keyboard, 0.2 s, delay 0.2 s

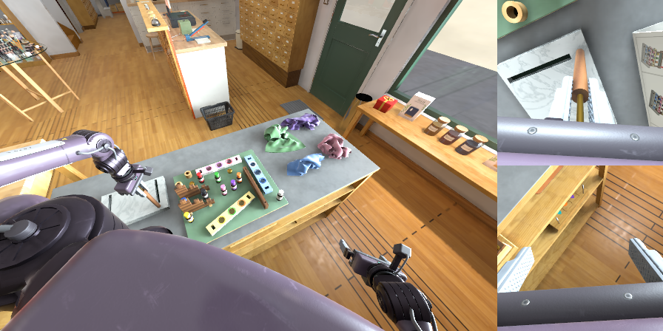R 369 600 106, 27 77 59, 91 0 -41, 110. L -436 617 334, 0 100 0, -4 0 -100, 17. Base. Camera 793, 0 79 61, 100 0 0

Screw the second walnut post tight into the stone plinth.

L> i1 e24 x17
